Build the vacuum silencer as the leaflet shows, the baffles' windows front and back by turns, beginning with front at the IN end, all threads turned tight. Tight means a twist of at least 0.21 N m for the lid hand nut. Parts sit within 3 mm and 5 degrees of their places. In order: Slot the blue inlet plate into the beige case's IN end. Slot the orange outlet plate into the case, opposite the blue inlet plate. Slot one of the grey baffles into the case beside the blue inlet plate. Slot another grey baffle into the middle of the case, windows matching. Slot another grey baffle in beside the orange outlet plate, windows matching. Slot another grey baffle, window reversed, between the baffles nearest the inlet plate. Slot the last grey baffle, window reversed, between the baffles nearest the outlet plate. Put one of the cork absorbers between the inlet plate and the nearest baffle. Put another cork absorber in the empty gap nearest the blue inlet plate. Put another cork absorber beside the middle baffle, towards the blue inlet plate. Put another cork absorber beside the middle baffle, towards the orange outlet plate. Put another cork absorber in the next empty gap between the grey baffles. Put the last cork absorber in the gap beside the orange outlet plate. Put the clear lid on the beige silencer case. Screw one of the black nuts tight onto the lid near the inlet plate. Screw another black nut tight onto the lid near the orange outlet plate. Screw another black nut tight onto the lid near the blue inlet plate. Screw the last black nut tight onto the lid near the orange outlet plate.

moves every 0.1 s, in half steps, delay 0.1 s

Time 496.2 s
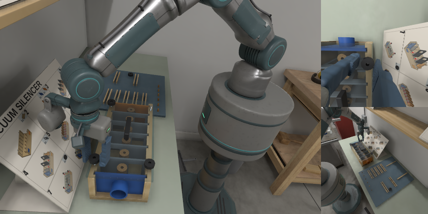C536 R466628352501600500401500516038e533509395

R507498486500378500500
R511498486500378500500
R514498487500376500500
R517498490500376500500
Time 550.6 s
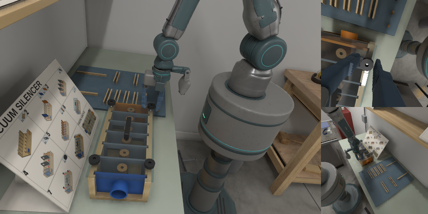C536 R514628423500600500600500507038e551476431

R493498517502376500500
R491498516502378501500
R488498513500382500500
R490498506500402500500
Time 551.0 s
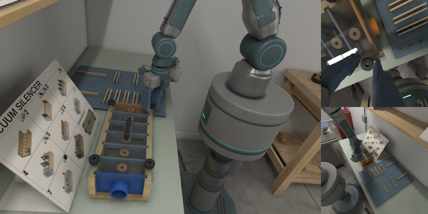C536 R512628427500600500558500581038e550476433

R492498498500428500485
R497498497501460502500
R500498498
hold
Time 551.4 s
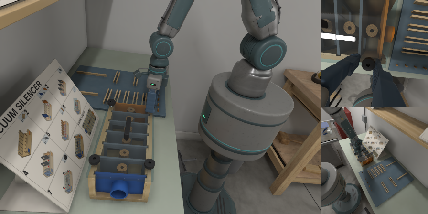C536 R511628427500600500517500599032e549477433

hold
hold
hold
R502498500500500500490
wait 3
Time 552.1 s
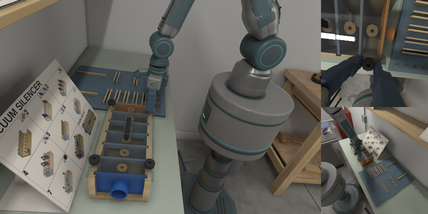C536 R511628427500600500517500598030e549477433

hold
R504498499500526500500
R508498499500556500500
R511498495498588500500
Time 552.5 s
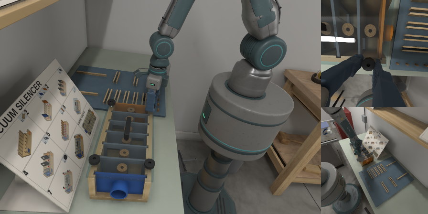C536 R511628426500600501529499596030e549477433

R512498493498608501500
R513498490500618500500
R511498488499620499500
R508498486497620500500
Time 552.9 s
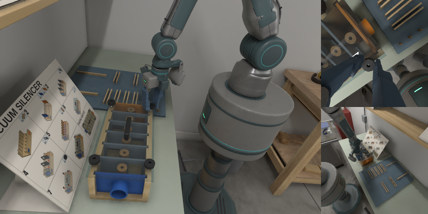C536 R513628425500600501587500549029e550476432

R504498486497620501500
R501496486498620500500
R498496486498620500500
R495496489497620503500
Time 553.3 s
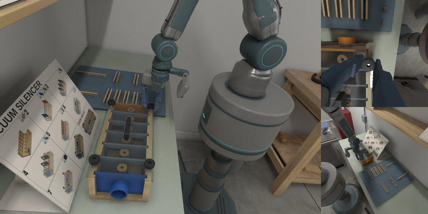C536 R513628422501600501594500465029e550477430

R491496491496620502500
R489496493498620501500
R488496496499620502500
R487496500499620502500
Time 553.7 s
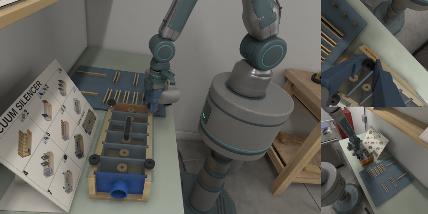C536 R511628420501600501534500406029e549477429

R487496503500620502500
R488496506500620502500
R490496510498620502500
R492496512499618503500
